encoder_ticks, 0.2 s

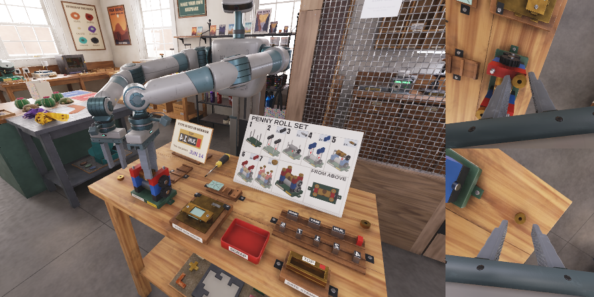R joints 82 24 -95 58 -92 78 11, 767 -218 75, 0 1 -100, 41 -91 -1, 48. L joints 89 1 -104 37 -80 80 151, 797 41 145, 1 -1 -100, 91 42 0, 36. Torso joints 811. Base. Camera 1173 557 538, -76 -46 -46, -51 86 -1
2979,2316,963,2708,1003,2939,2173,48,3064,2057,870,2474,1141,2963,3760,36,811,0,0,2048

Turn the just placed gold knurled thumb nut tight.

2978,2315,963,2707,1003,2939,2172,48,3062,2052,872,2463,1140,2966,3687,0,811,0,0,2048
